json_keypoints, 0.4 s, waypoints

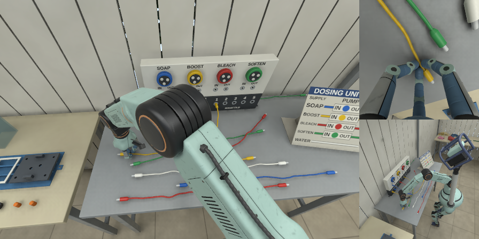R 450 388 16, 1 0 -100, -46 89 0, 7, tips 0 -9 148, 12 6 147, -10 6 147. Base. Head -6 49. Camera 50 201 676, 66 -7 -75, -10 -99 0
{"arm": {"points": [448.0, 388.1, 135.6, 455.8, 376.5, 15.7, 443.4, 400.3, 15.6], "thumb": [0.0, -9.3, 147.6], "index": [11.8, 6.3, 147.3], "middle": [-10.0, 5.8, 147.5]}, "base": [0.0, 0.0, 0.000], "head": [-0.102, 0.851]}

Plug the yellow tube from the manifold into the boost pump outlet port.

{"arm": {"points": [448.6, 390.8, 135.0, 454.6, 382.6, 15.0, 445.4, 400.3, 15.0], "thumb": [0.0, -7.1, 147.0], "index": [9.7, 5.2, 146.6], "middle": [-0.9, 0.9, 146.2]}}
